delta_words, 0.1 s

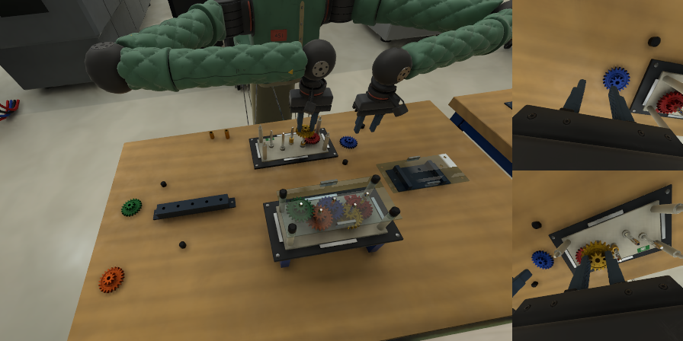R 129 488 543, -1 100 0, -100 -1 -2, 27. L 329 527 569, 0 100 0, -100 0 -9, 41. Camera 587, -4 79 61, 100 5 0

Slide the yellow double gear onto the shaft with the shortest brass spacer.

R down 29 tipaway 0 close 26 L right 0 tipaway 0
